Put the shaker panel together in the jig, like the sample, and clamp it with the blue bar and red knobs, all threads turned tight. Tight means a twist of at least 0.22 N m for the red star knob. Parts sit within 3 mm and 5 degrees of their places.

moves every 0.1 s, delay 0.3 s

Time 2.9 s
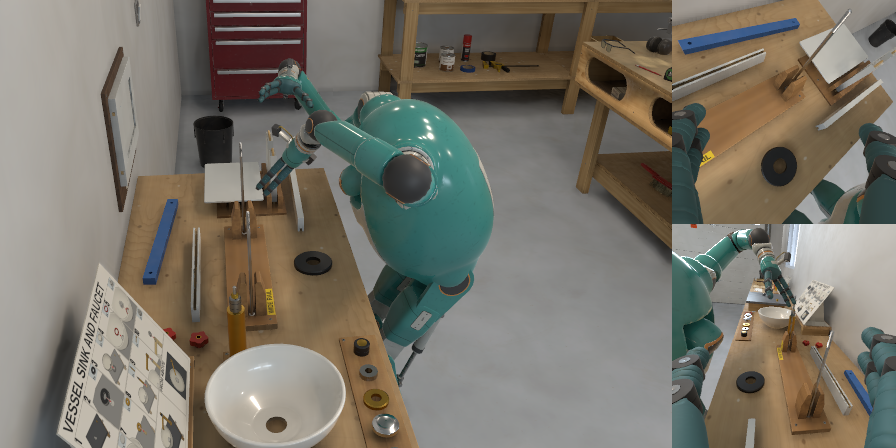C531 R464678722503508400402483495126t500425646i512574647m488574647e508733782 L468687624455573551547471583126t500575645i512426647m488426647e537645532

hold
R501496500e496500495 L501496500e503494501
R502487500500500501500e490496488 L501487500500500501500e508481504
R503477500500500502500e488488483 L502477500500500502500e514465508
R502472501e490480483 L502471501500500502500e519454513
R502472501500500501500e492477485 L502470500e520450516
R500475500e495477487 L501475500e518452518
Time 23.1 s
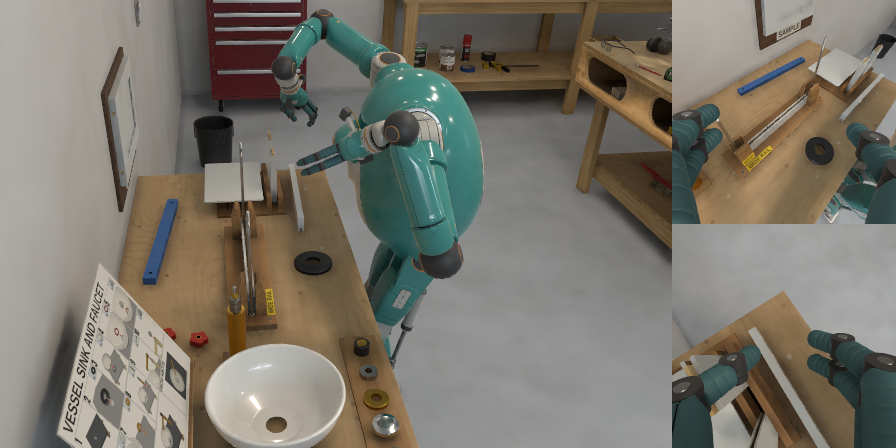C531 R475707757521586547594496465040t500471645i512528647m488528647e488640798 L496661587433553551561501579109t500564645i512437647m488437647e561699547

R498496502497499500500t500498500i500501500m500502500
R495492504493498501500
R490490508485496502500i500501500
R486491511479494502500
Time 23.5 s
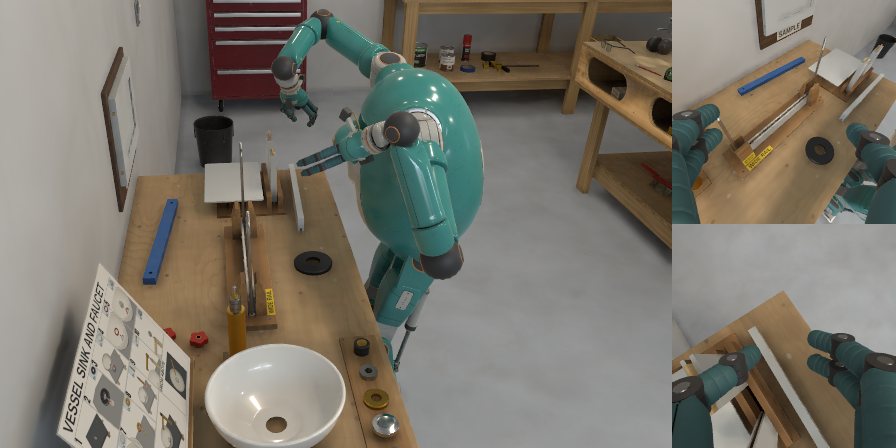C531 R475707757521586547594496465040t500471645i512528647m488528647e489640798 L496661587433553551561501579109t500564645i512437647m488437647e561699547

R483494514476493503500
R482497515474492503500
R481500515474492503500
R481502515474492503500
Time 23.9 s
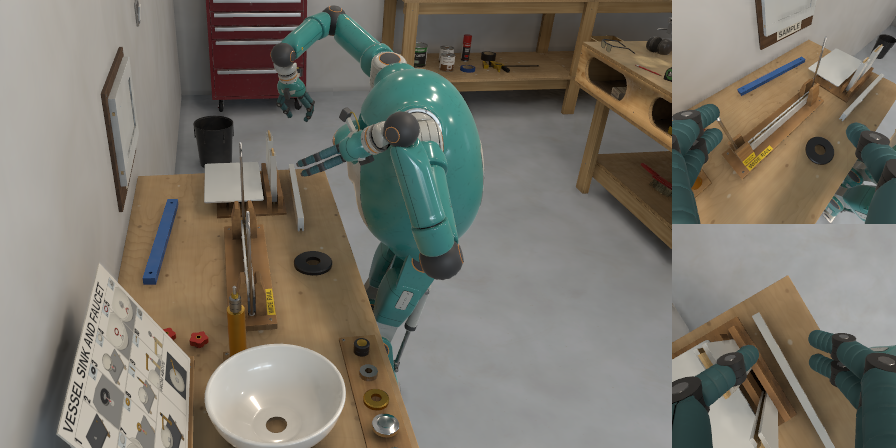C531 R470703760517595526596490473043t500469645i512529647m488530647e504638808 L496661587433553551561501579109t500564645i512437647m488437647e561699547

R481503516473492504500
R481504516473492504500
R481505515474492504500
R481506515474491503500
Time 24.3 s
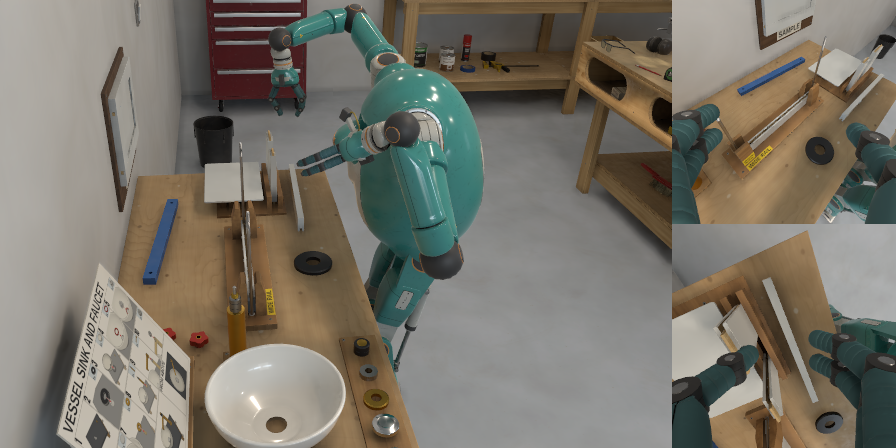C531 R462704765512599489598487488043t500469645i512529647m488530647e518639814 L496661587433553551561501579109t500564645i512437647m488437647e561699547

R481507515474492503500
R481509514474492504500
R482513511476493504500
R483516509479494503500
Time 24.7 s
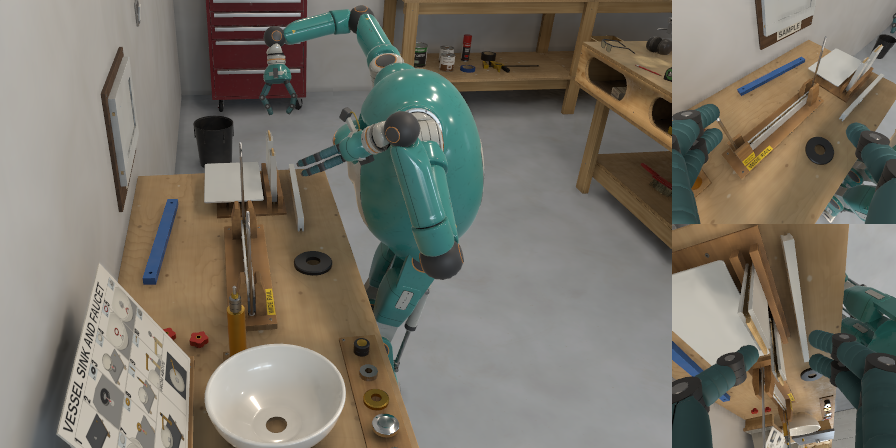C531 R454705771511587452599490505043t500469645i512529647m488530647e519642815 L496661587433553551561501579109t500564645i512437647m488437647e561699547

R487515505485495502500e478516494
R492512501492497502500
R497506499
R500502500
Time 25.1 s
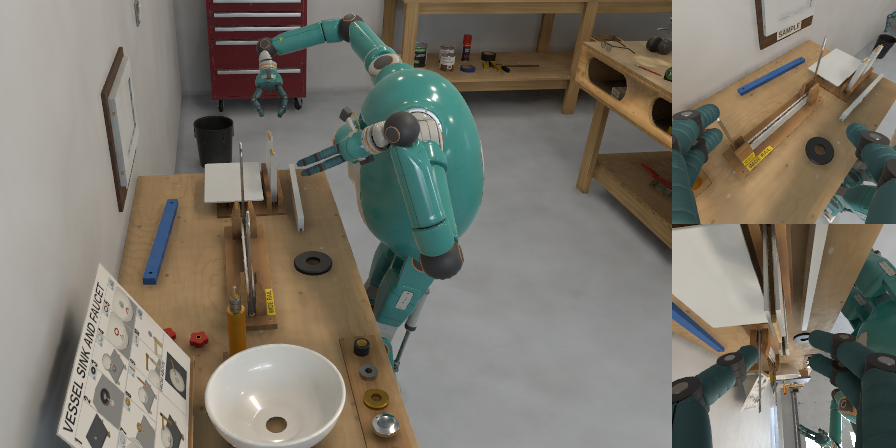C531 R446711775513567427599498516043t500469645i512529647m488530647e509650813 L496661587433553551561501579109t500564645i512437647m488437647e561699547

hold
hold
R500505496t500504500i500497500m500496500
R501510492t500505499i500495499m500496499
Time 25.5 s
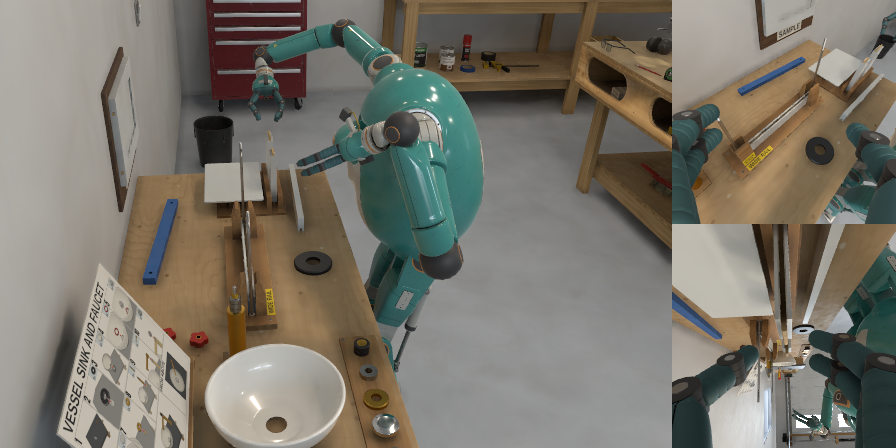C531 R445713775514564424598500518043t500469645i512529647m488530647e508651813 L496661587433553551561501579109t500564645i512437647m488437647e561699547

R502517487500499499500t500502500i500496500m500497500
R503523483t500505499i500495499m500496499
R504526480t500515496i500489497m500488497
R504525480t500505500i500496500m500495500
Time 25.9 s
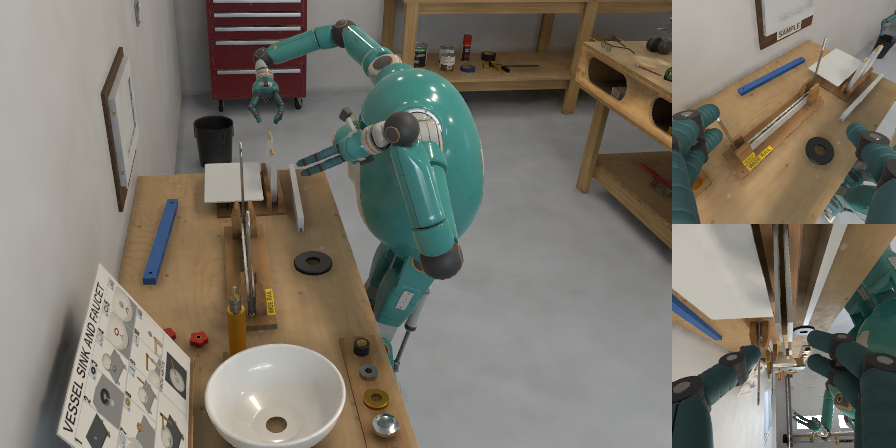C531 R445716773514564425598500518037t500473645i512526646m488527646e507652812 L496661587433553551561501579109t500564645i512437647m488437647e561699547

R503521483t500508502i500491501m500491501
R502517486t500498502i500501501m500501501
R502511491t500510497i500492498m500493498
R502507495t500520490i500485493m500485494
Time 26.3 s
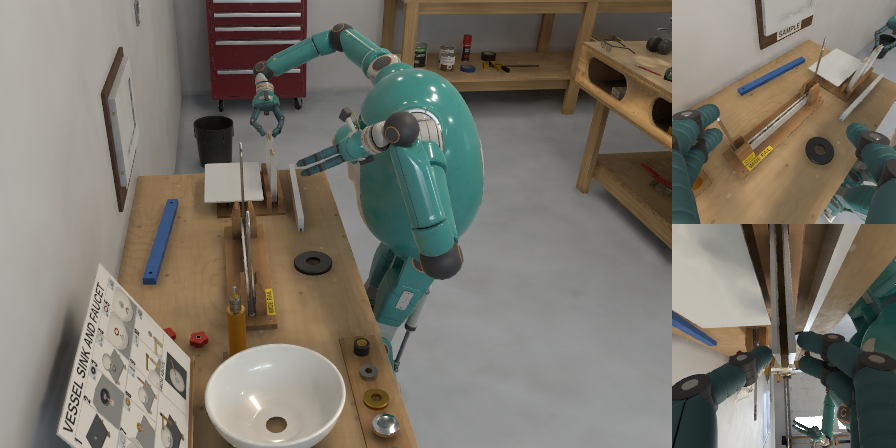C531 R447726764515564425598499519021t500481644i512519645m488519645e505656812 L496661587433553551561501579109t500564645i512437647m488437647e561699547

R500503498t500525487i500479491m500480492
R500502499t500523488
hold
hold
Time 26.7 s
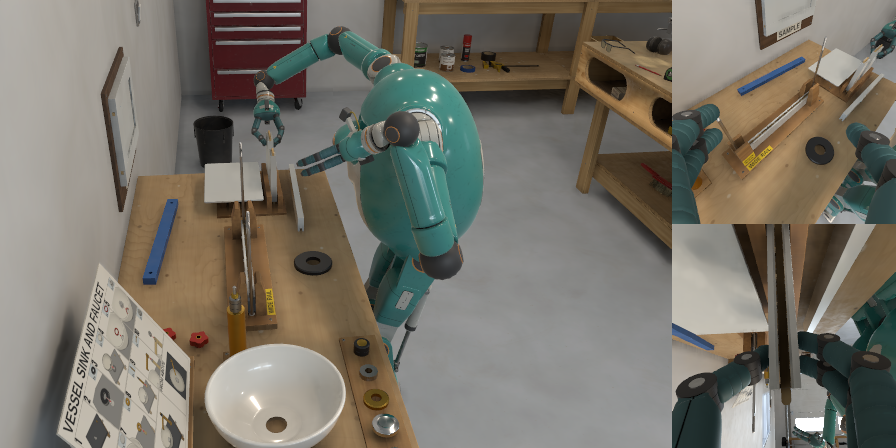C531 R448730761515564425598499518013t500485644i512516645m488516645e504657812 L496661587433553551561501579109t500564645i512437647m488437647e561699547

R500499499
R500493499
R500482499
R499471499
R496464495
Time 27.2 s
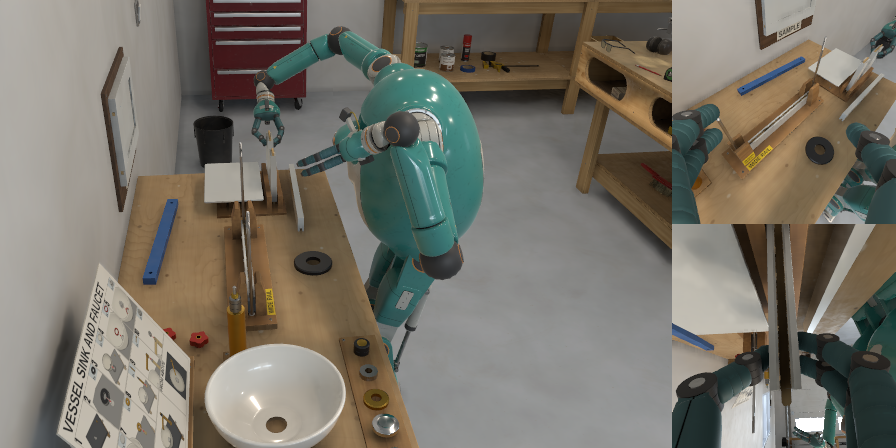C531 R448729761515564425598499518013t500485644i512515645m488515645e504656812 L496661587433553551561501579109t500564645i512437647m488437647e561699547

R491460488500500500500
R484463478
R478470469
R475479461e476498486
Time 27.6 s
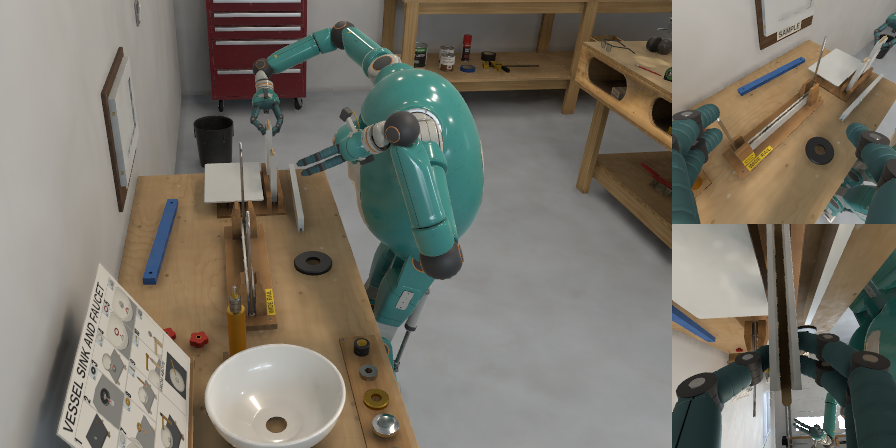C531 R446715758515564425598499518013t500485644i512515645m488515645e507651812 L496661587433553551561501579109t500564645i512437647m488437647e561699547

R474486457e471499482
R474491454
R476496453
R477496452
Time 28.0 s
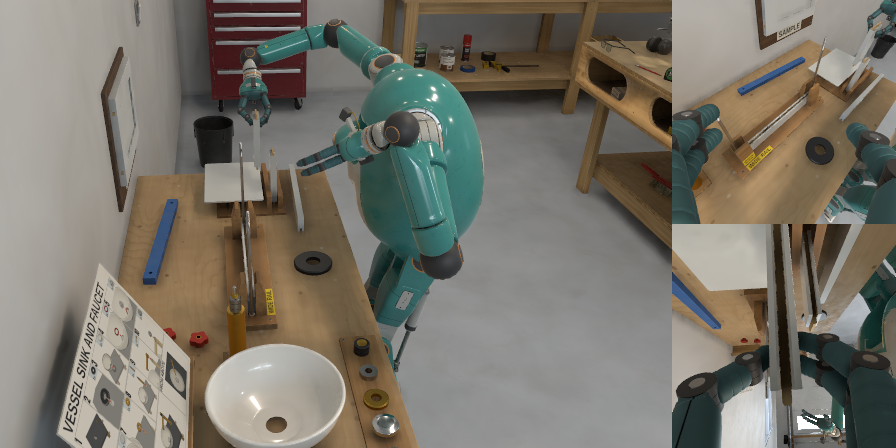C531 R436705743515565425598499519013t500485644i512515645m488515645e497650807 L496661587433553551561501579109t500564645i512437647m488437647e561699547

R479496451
R481497450
R483497450
R485498449e476500470
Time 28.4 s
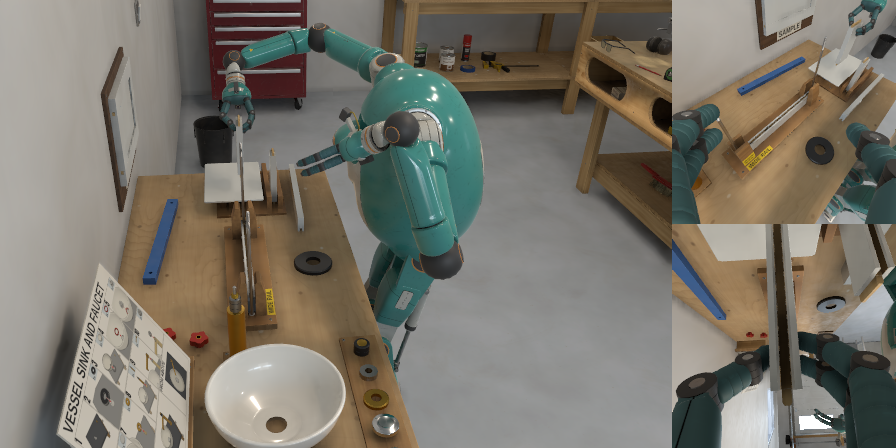C531 R426704723515565425598498519013t500485644i512515645m488515645e484652796 L496661587433553551561501579109t500564645i512437647m488437647e561699547

R487497448e477499468
R490497448e479500467
R492496448e481500467
R494496448e483499466
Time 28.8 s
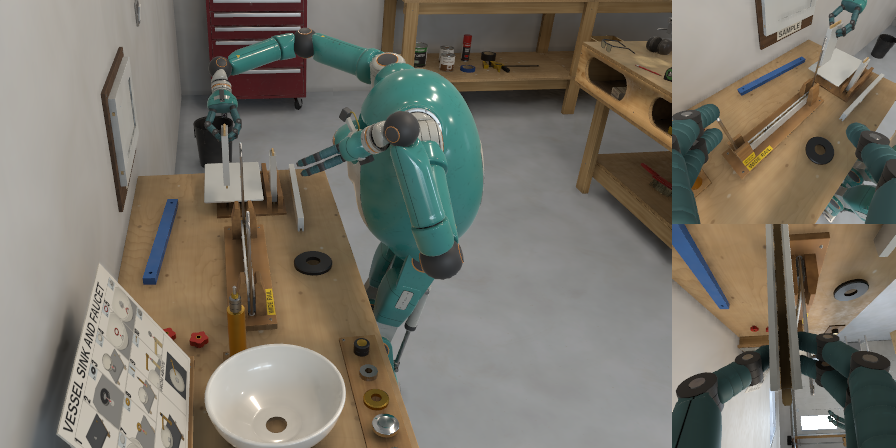C531 R419703701515565425598499519013t500485644i512515645m488515645e473653783 L496661587433553551561501579109t500564645i512437647m488437647e561699547

R497497448e485500465
R500494447e488498465
R502494447499500500500e489497464
R505495448
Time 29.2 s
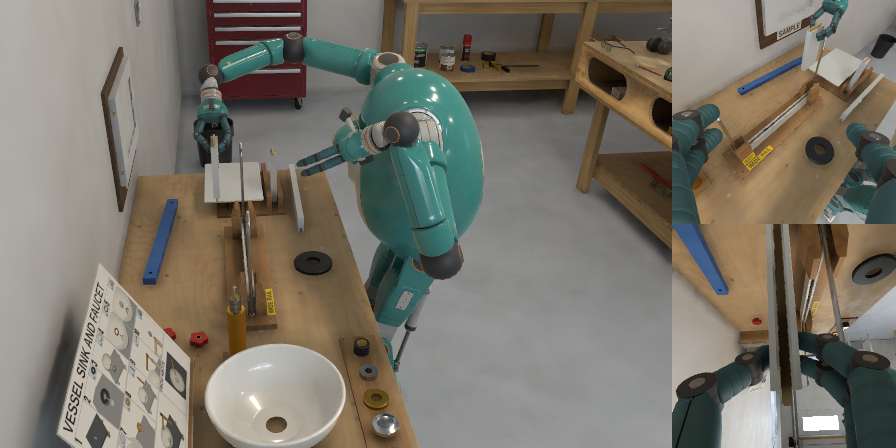C531 R416701678515565426598499519013t500485644i512515645m488515645e465653768 L496661587433553551561501579109t500564645i512437647m488437647e561699547

R508493448
R511492449
R513493449
R516493450
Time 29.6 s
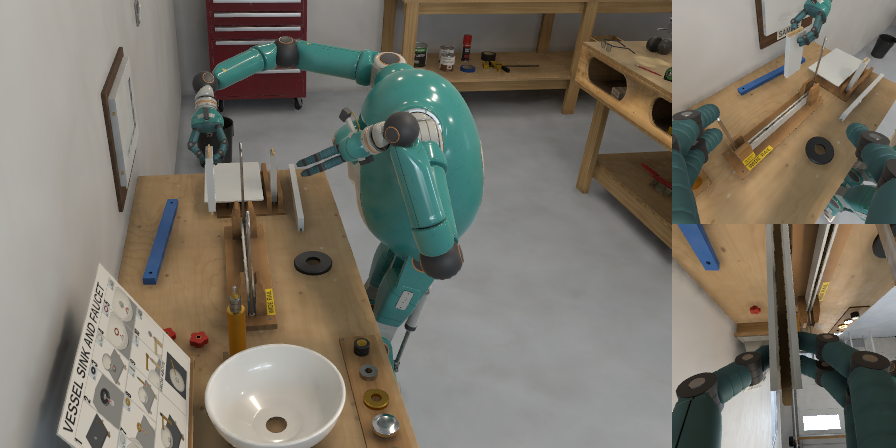C531 R418699655515565425598499519013t500485644i512515645m488515645e461651753 L496661587433553551561501579109t500564645i512437647m488437647e561699547

R518492451
R521492453
R524492454
R526492455
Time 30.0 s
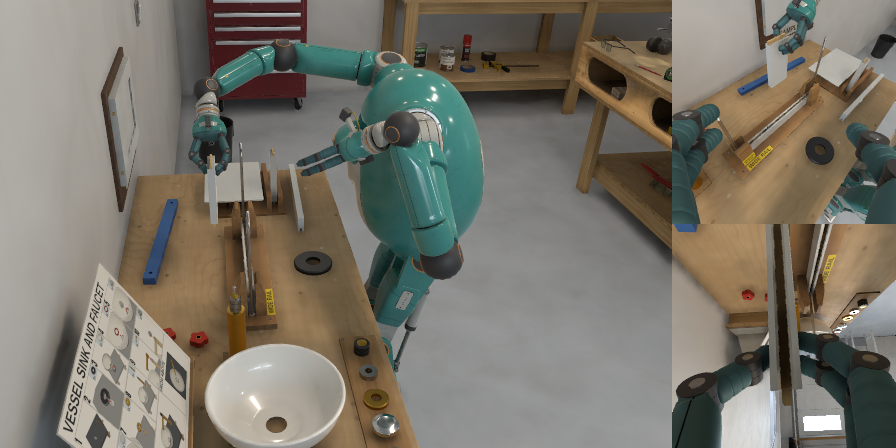C531 R424696634515565425598499519013t500485644i512515645m488515645e460649737 L496661587433553551561501579109t500564645i512437647m488437647e561699547

R528493455t500522489m500481491
R530497456
R531501458
R530506460
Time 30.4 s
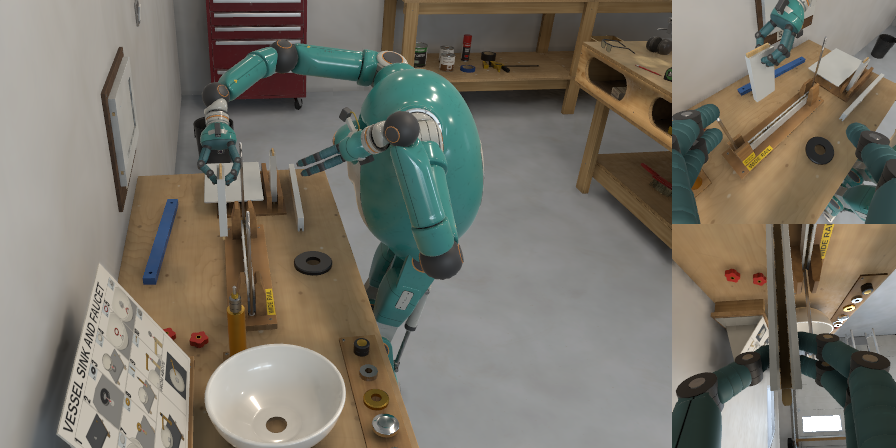C531 R435693614515565425598499519013t500485644i512515645m488515645e462646723 L496661587433553551561501579109t500564645i512437647m488437647e561699547

R528511463
R521512472
R513510483
R506505492
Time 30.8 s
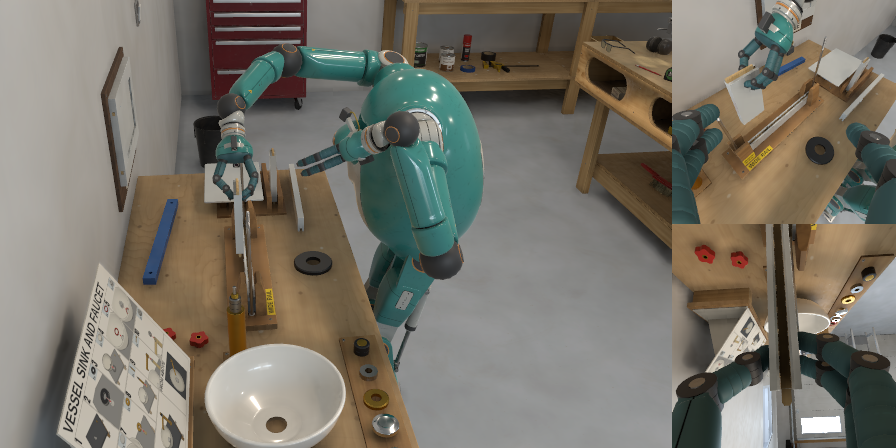C531 R448695597515565425598499519013t500485644i512515645m488515645e466646709 L496661587433553551561501579109t500564645i512437647m488437647e561699547

hold
hold
hold
R500501499
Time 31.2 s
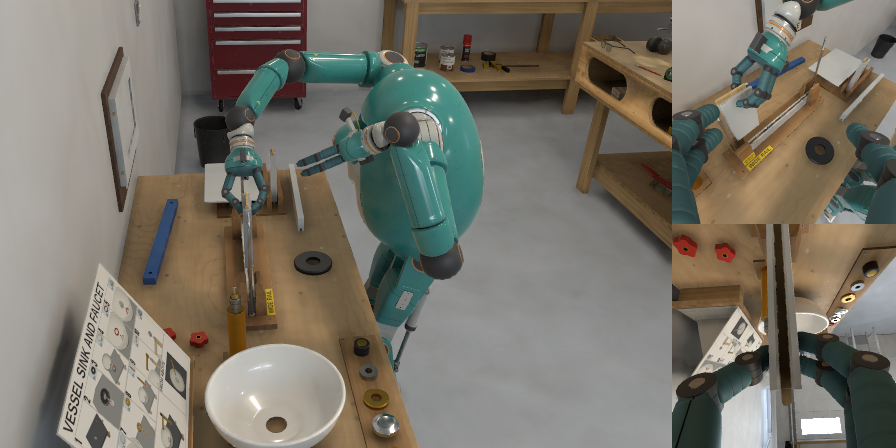C531 R451698592514565425598499518013t500485644i512515645m488515645e468647705 L496661587433553551561501579109t500564645i512437647m488437647e561699547

R500504498500500499500
R501511497499499499500
R501519497
R500526498
R500529498
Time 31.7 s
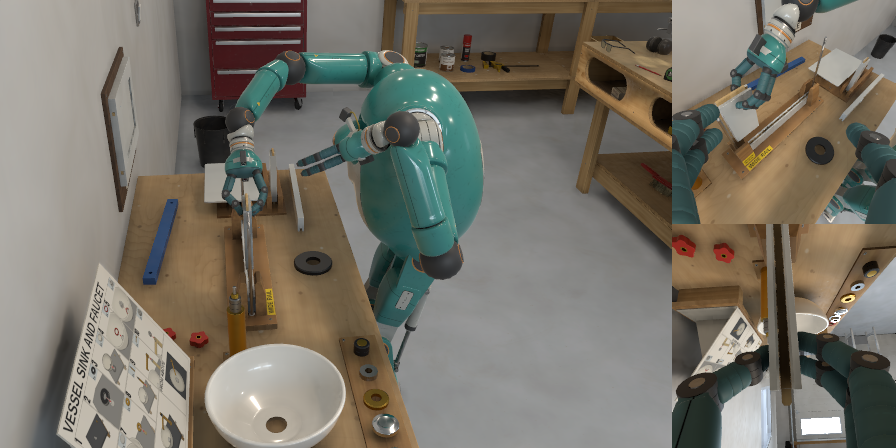C531 R452700591515564425598499519013t500485644i512515645m488515645e468649704 L496661587433553551561501579109t500564645i512437647m488437647e561699547

R500527499
R501523499
R500517499
R500512499
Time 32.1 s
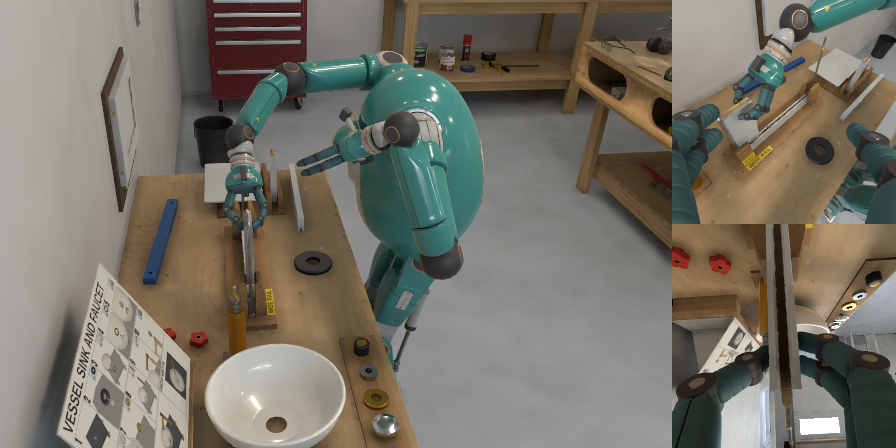C531 R452712590516564425598499519013t500485644i512515645m488515645e468657702 L496661587433553551561501579109t500564645i512437647m488437647e561699547

R500508499
R501506499t500517493i500485495m500485494
R500503500t500506498i500495498m500495498
Rt500499500i500501500m500501500
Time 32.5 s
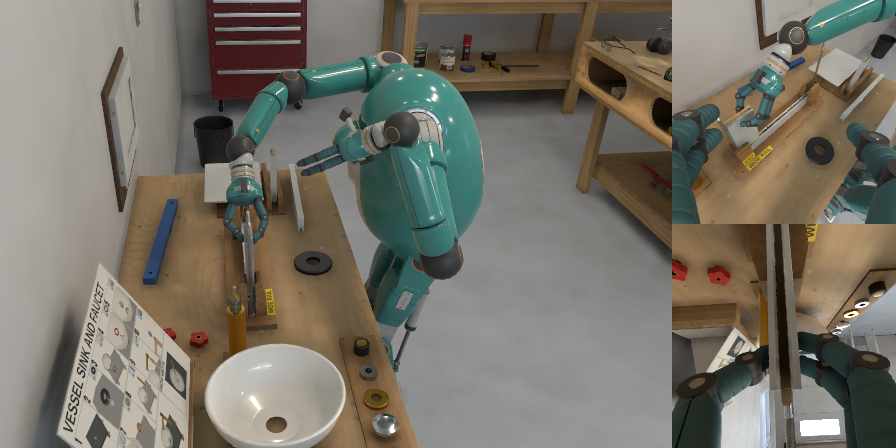C531 R452718589516564425598499519013t500485644i512515645m488515645e468662701 L496661587433553551561501579109t500564645i512437647m488437647e561699547

Rt500498500i500502500m500502500
Rt500498500i500503500m500502500
Ri500502500m500502500
hold
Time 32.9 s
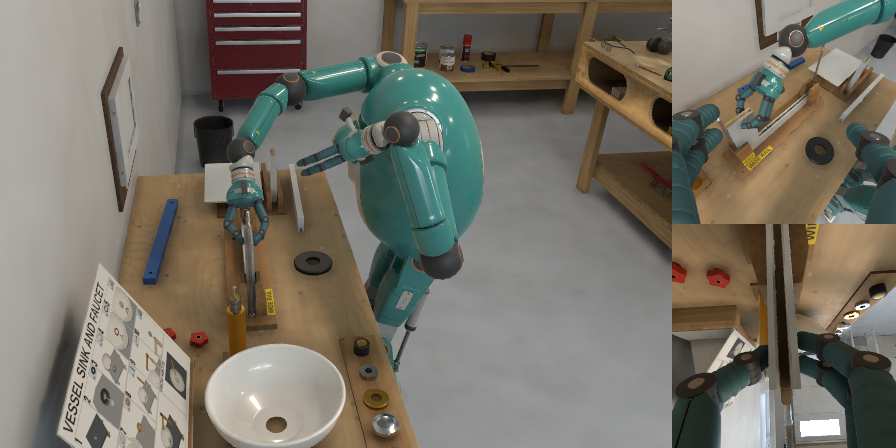C531 R452719589516564425598499519018t500482644i512517646m488517645e469662701 L496661587433553551561501579109t500564645i512437647m488437647e561699547

Rt500498500i500501500
Rt500497501i500502501m500502501
Rt500496501i500502501m500502501
Ri500502501m500502501
Ri500502500
Rm500501500
Rt500496500i500505500m500505500
R500496500t500491500i500509500m500510500
R500491501
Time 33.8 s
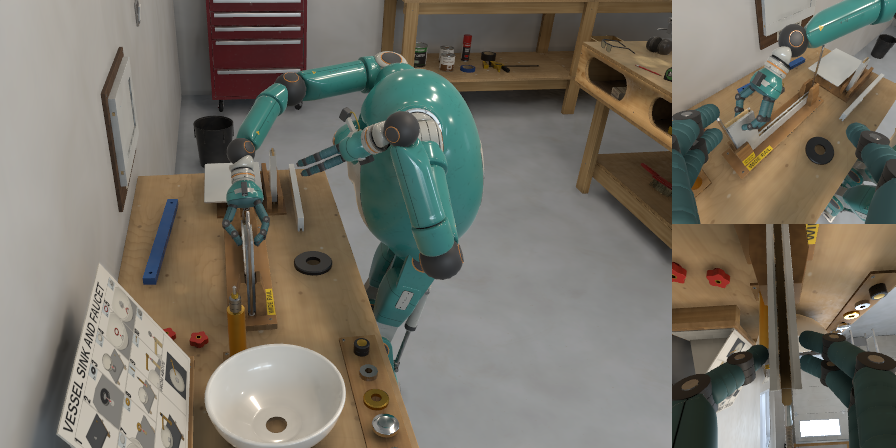C531 R452719589516564425598499519026t500478645i512521646m488521646e469662701 L496661587433553551561501579109t500564645i512437647m488437647e561699547

R499481505500499501500
R500474510500498502500t500499500i500501500m500501500
R501475517500493508500
R503481523499488513500
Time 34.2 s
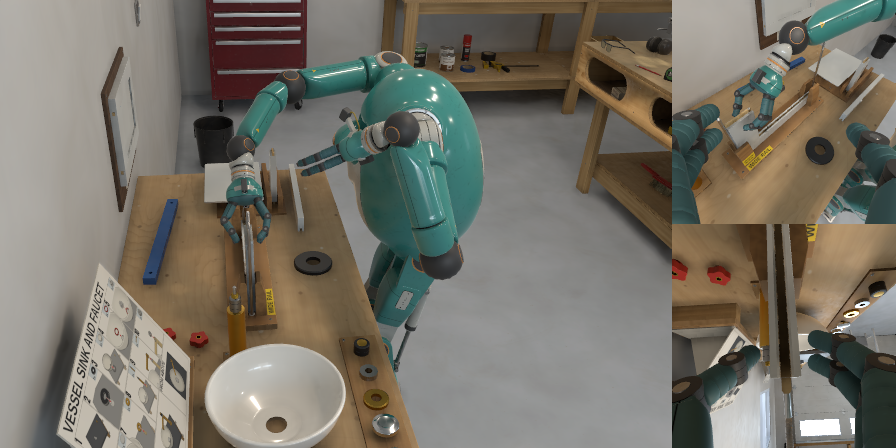C531 R452715590516564425598499520043t500469645i512530647m488530646e468659702 L496661587433553551561501579109t500564645i512437647m488437647e561699547

R504487526498484518500
R506492527498481522500
R507495527498479523500e494487526
R506496527498479523500
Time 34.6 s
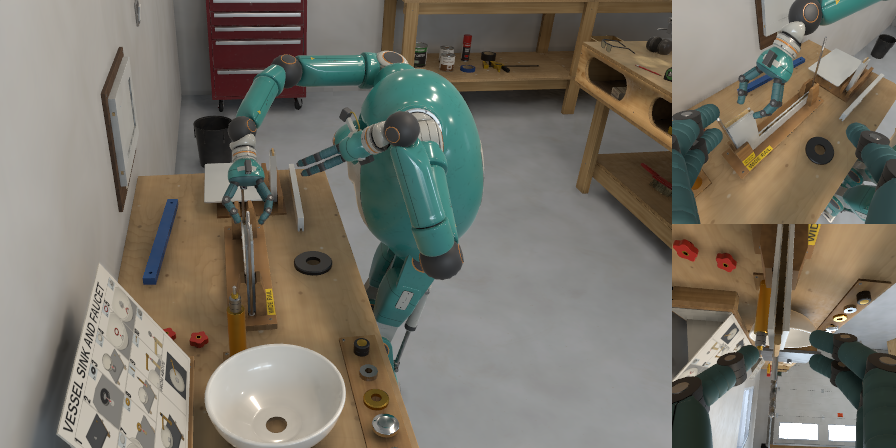C531 R453706599515566426592517534043t500470645i512530647m488530646e464650712 L496661587433553551561501579109t500564645i512437647m488437647e561699547

R506497528498479522500
R506498528498479522500
R505498528498479522500
R505498528498479522500
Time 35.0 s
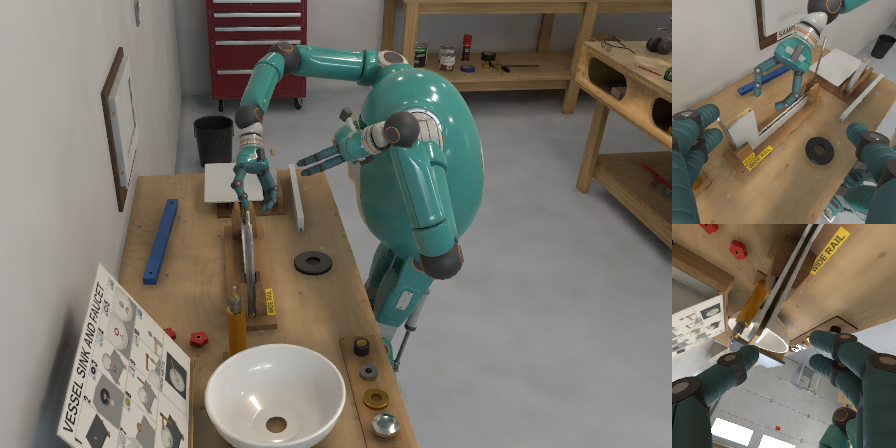C531 R456704611515569429567546559043t500470645i512530647m488530646e462646724 L496661587433553551561501579109t500564645i512437647m488437647e561699547

R505499529498478522500
R505499529498478521500
R504499529498478521500
R504499528498478521500
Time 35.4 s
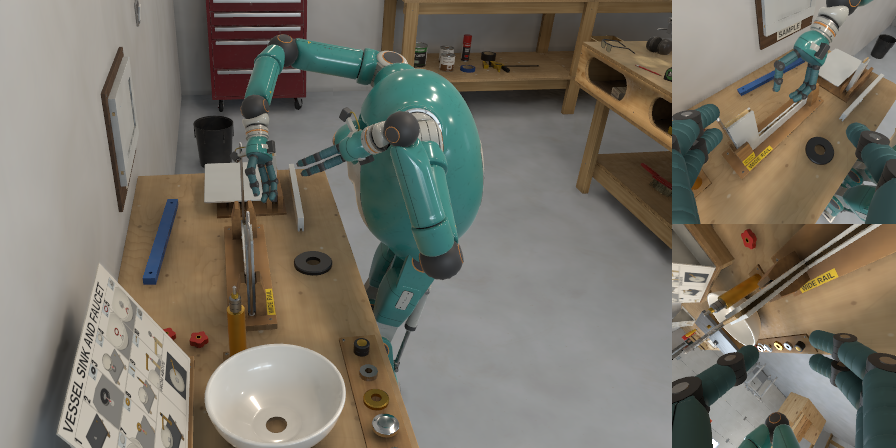C531 R458704624514571431527564572043t500470645i512530647m488530646e461644736 L496661587433553551561501579109t500564645i512437647m488437647e561699547

R504500528498477521500
R503500529499477521500
R503500529499477520500
R503499528498477520500
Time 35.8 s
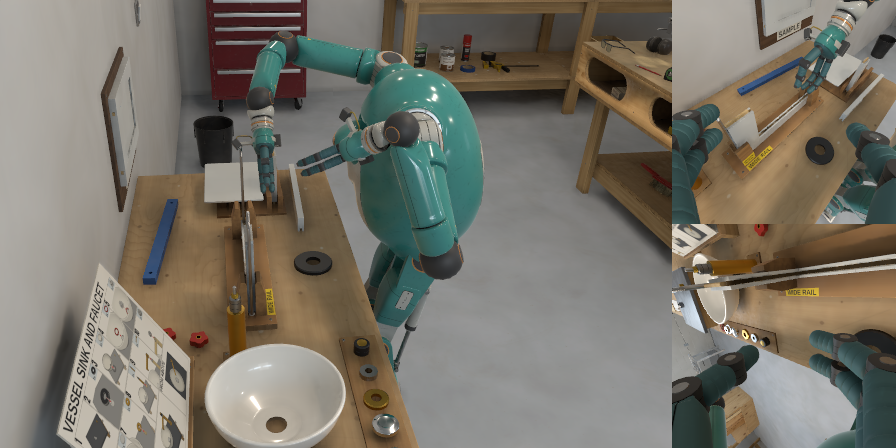C531 R460703636514574434482568571043t500470645i512530647m488530646e461645748 L496661587433553551561501579109t500564645i512437647m488437647e561699547

R503500529498477520500e506502526
R503500529498477520500e507500525
R502501529499476520500
R502502528499476520500
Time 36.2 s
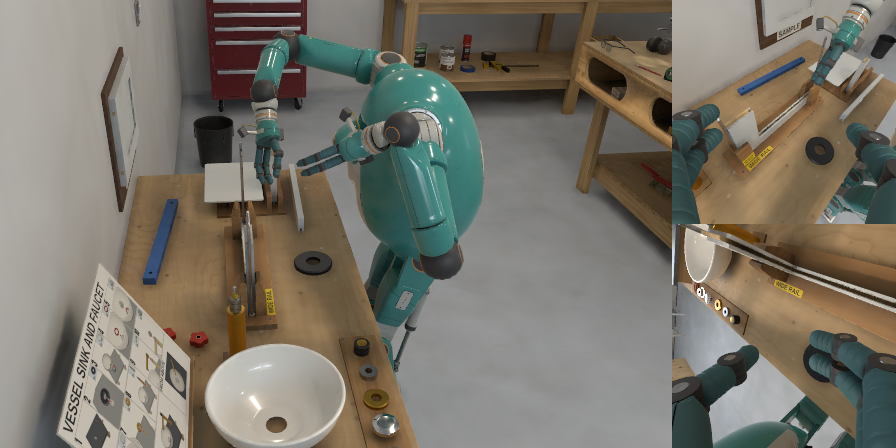C531 R461703648514576437440557556043t500470645i512530647m488530646e463647759 L496661587433553551561501579109t500564645i512437647m488437647e561699547

R501501529499476520500
R501500529499476519500
R501501529499475519500
R501501530499475519500
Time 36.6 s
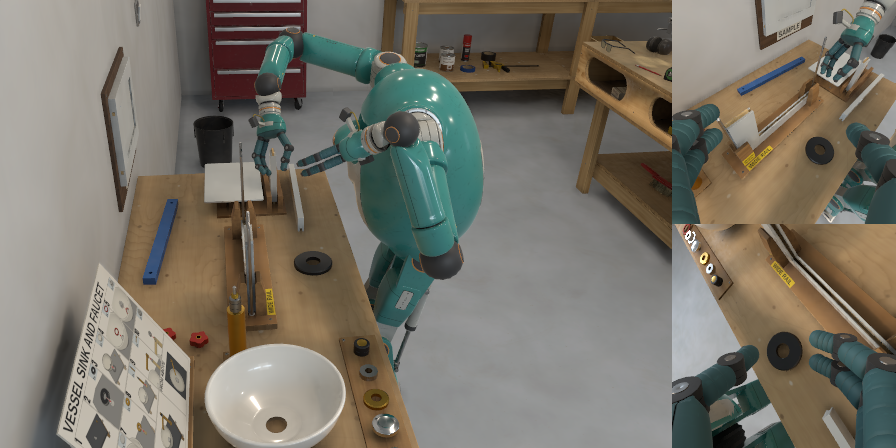C531 R462704661513579440411536528043t500470645i512530647m488530646e466648770 L496661587433553551561501579109t500564645i512437647m488437647e561699547

R500502533499477517500
R499502537499481514500e518502530
R499503544499487509500e524500535
R498504550500494504500
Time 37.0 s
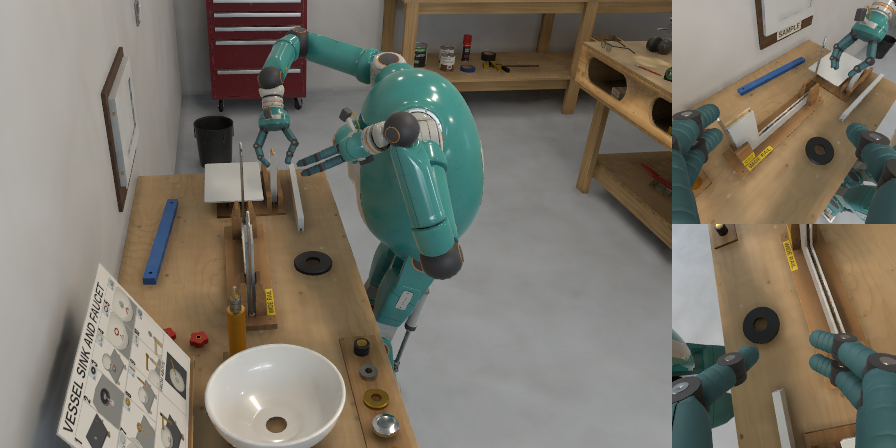C531 R462704674512581443401510494043t500470645i512530647m488530646e472651781 L496661587433553551561501579109t500564645i512437647m488437647e561699547

R497505553500498501500
R496505554
R493507554
R491508554501500500500e534495525
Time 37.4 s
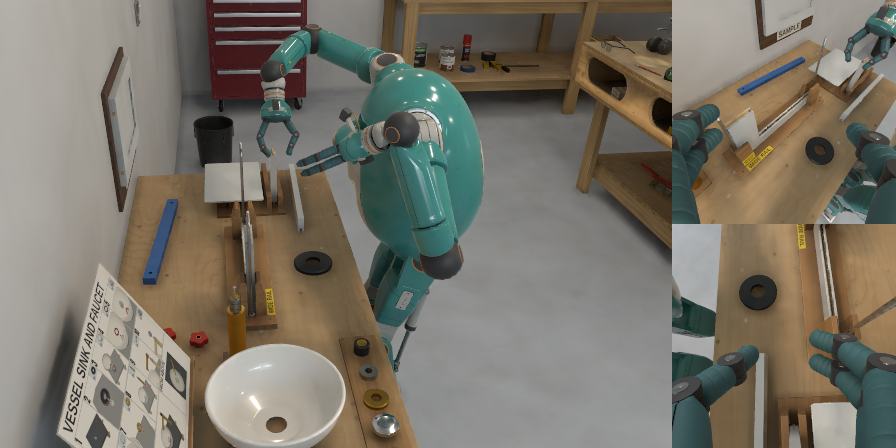C531 R462705695512581443402502482043t500470645i512530647m488530646e484651797 L496661587433553551561501579109t500564645i512437647m488437647e561699547

R490509553e531494520
R488510552e527496516
R486513549
R485514545
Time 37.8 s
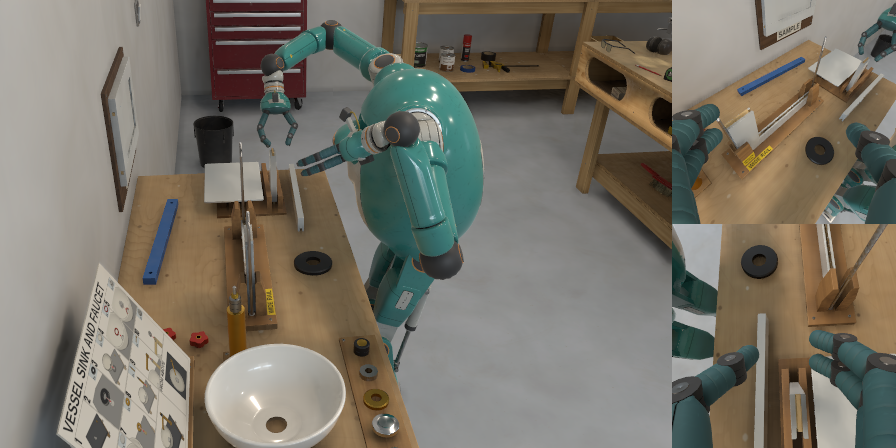C531 R458709718512581443402502482043t500470645i512530647m488530646e499650808 L496661587433553551561501579109t500564645i512437647m488437647e561699547

R488512533
R491509521
R496504510
R499501503
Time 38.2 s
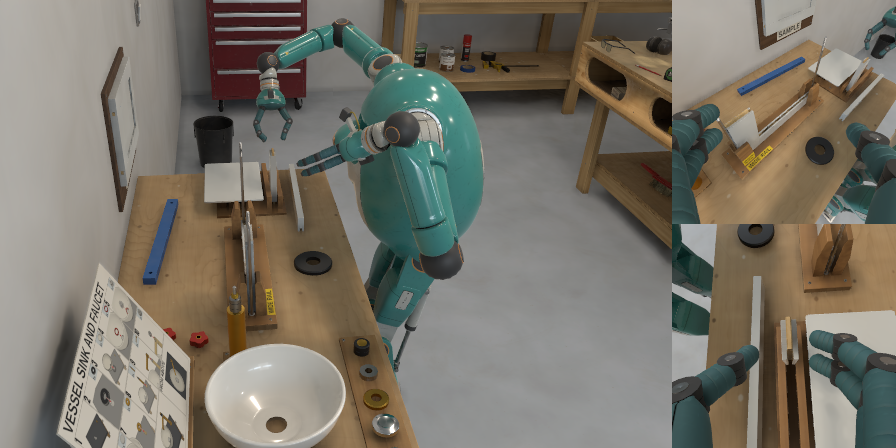C531 R453714736512581443402502482043t500470645i512530647m488530646e506651812 L496661587433553551561501579109t500564645i512437647m488437647e561699547

hold
hold
R500506495501500501500t500502500i500498500m500498500
R501512490t500510498i500492499m500493499
R503520484t500504500i500495500m500495500
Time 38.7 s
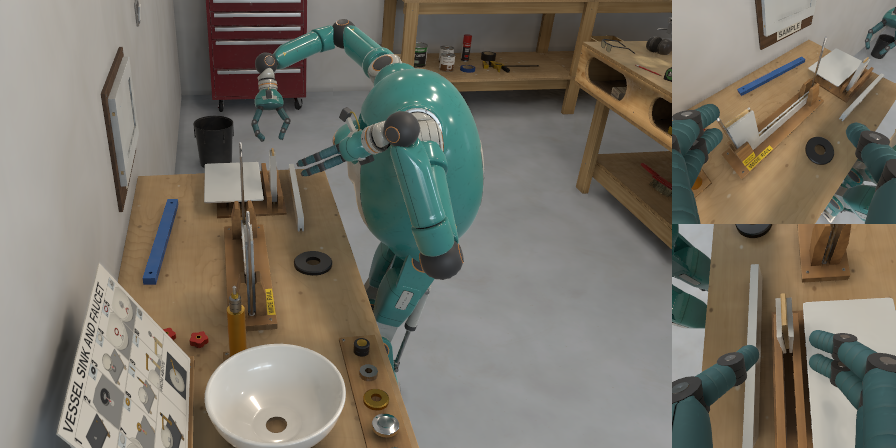C531 R452715739512581443402502482043t500470645i512530647m488530646e506651812 L496661587433553551561501579109t500564645i512437647m488437647e561699547

R503525481500499501500t500506499i500495499m500495499
R503526481t500501501i500498500m500498500
R503522484500500500500t500509501i500490501m500491501
R503515489t500510501i500490501m500490501
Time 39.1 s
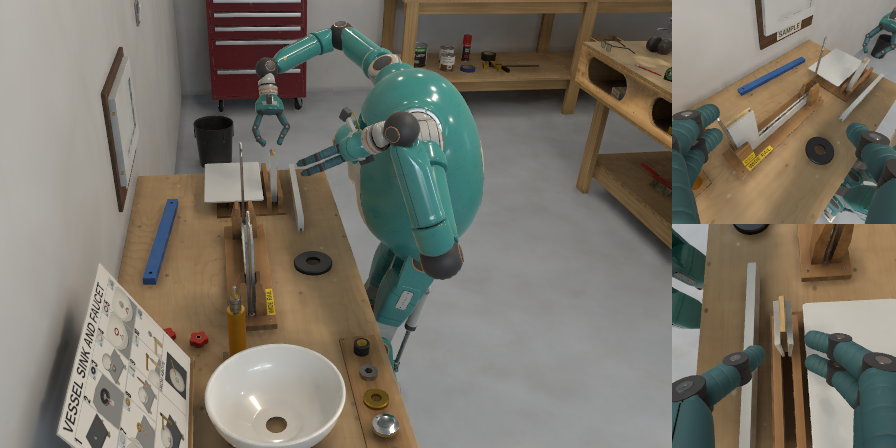C531 R453721734512582444402501481032t500475645i512524646m488525646e503655811 L496661587433553551561501579109t500564645i512437647m488437647e561699547

R501509494t500503500i500498500m500498500
Rt500513495i500490496m500490496
R500502500t500522489i500482492m500483493
Rt500526486i500479491m500479491
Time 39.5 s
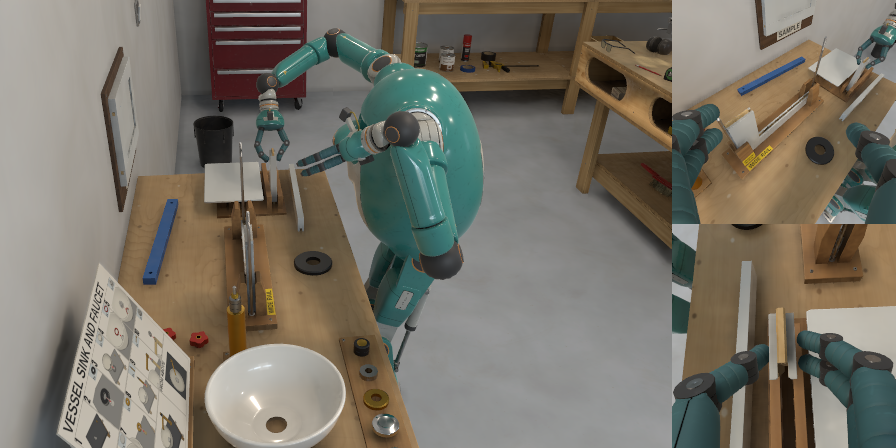C531 R454729728512582444402501481017t500483646i512517647m488517647e499659809 L496661587433553551561501579109t500564645i512437647m488437647e561699547

Ri500479491
R500499500
R500496500i500479491e500494500
R500491500
R500482500
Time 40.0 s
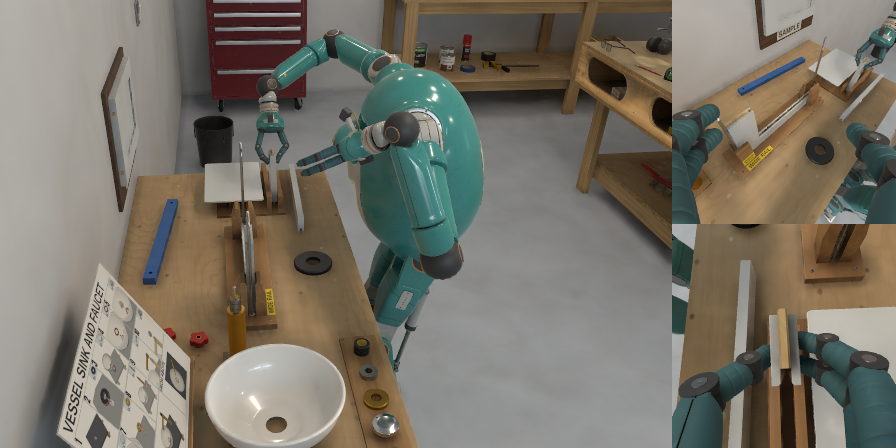C531 R454730728512582444402501481013t500486644i512516646m488516646e499659809 L496661587433553551561501579109t500564645i512437647m488437647e561699547

R501474499
R503469493501501499500
R505469486502503498500
R507477479505509495500
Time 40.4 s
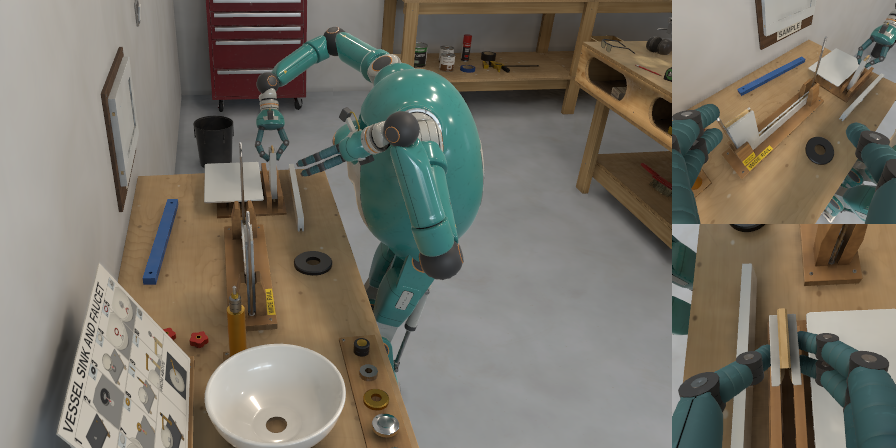C531 R454725728511582444402501481013t500486644i512515646m488516646e500655809 L496661587433553551561501579109t500564645i512437647m488437647e561699547

R508486474508515493500
R508493474510520490500
R507495477512523489500
R505496479513525489500e477488480
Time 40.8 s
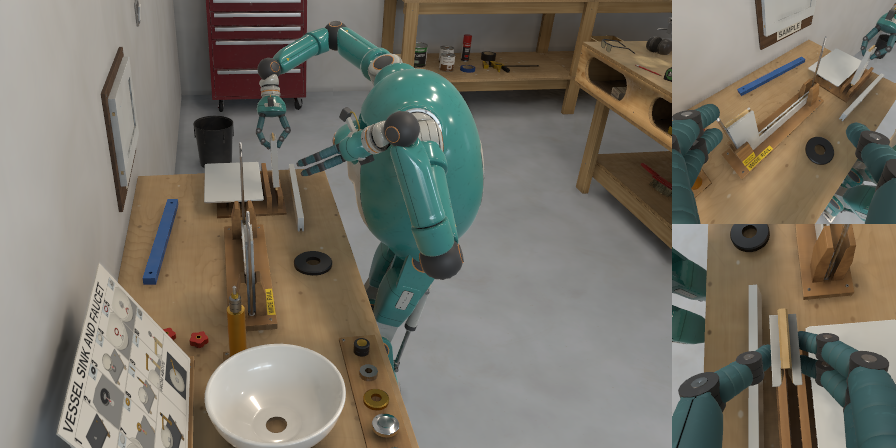C531 R456714721510585448401506491013t500486644i512516646m488516646e497651807 L496661587433553551561501579109t500564645i512437647m488437647e561699547

R504496479513527490500
R504496479513528491500
R503496479513528492500
R502496479512529494500
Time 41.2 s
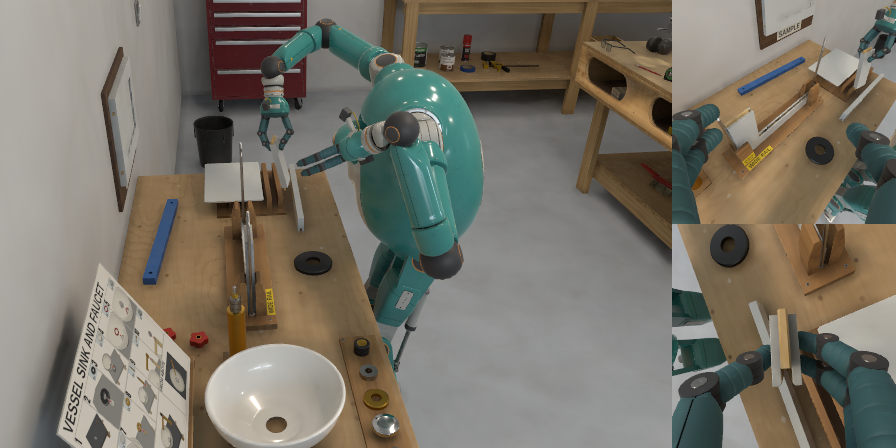C531 R458712712508592461406519527013t500486644i512516646m488516646e488646799 L496661587433553551561501579109t500564645i512437647m488437647e561699547

R502496480512529495500
R502496480512529496500e479485465
R501496479512529497500e480483462
R500496479512529498500e482485460
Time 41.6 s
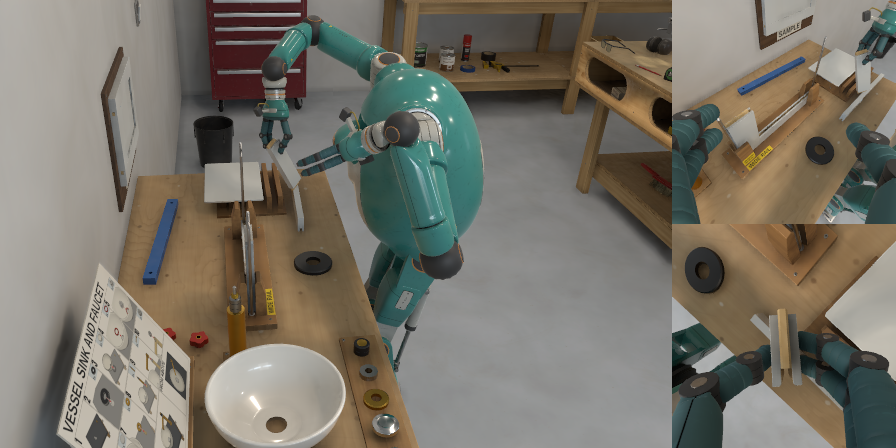C531 R459711704504597477427519566013t500486644i512516646m488516646e477642786 L496661587433553551561501579109t500564645i512437647m488437647e561699547

R499495479511530499500e485486460
R498495480511530501500
R498496480511530502500
R498495480510529503500
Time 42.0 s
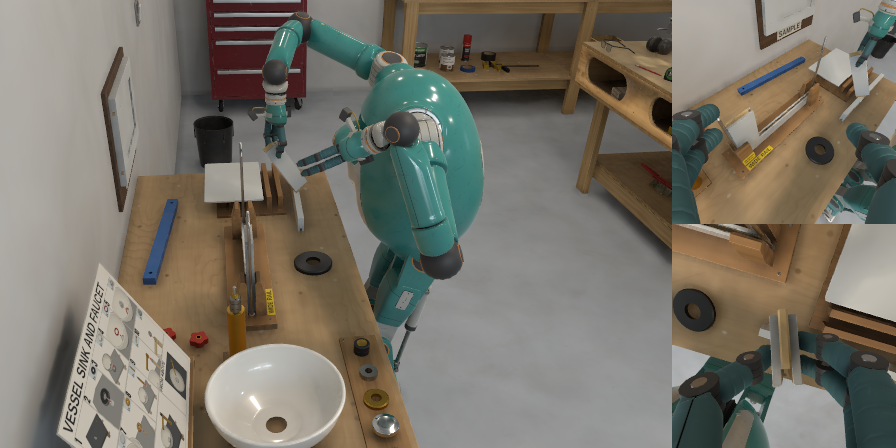C531 R459709695501600494462506592013t500486644i512516646m488516646e469635770 L496661587433553551561501579109t500564645i512437647m488437647e561699547

R497495480510529505500
R496495481510529506500
R495495481510529507500
R494495481510529508500
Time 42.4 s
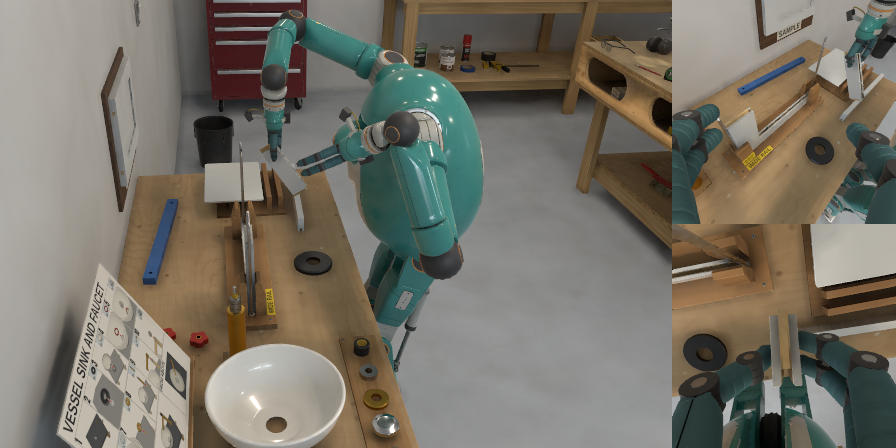C531 R458707687498599510505490599013t500486644i512516646m488516646e466630752 L496661587433553551561501579109t500564645i512437647m488437647e561699547

R493494481509529509500e505490456
R493494482509528511500
R492494483509527512500
R491495483509527513500
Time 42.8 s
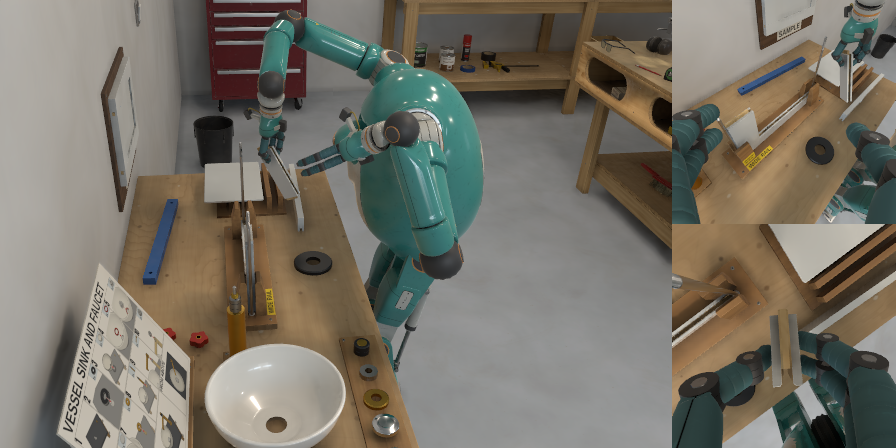C531 R455705679494596527547479586013t500486644i512516646m488516646e466627733 L496661587433553551561501579109t500564645i512437647m488437647e561699547

R490495483508527514500
R488494484508526515500
R486493484508524515500
R481493483507521514500
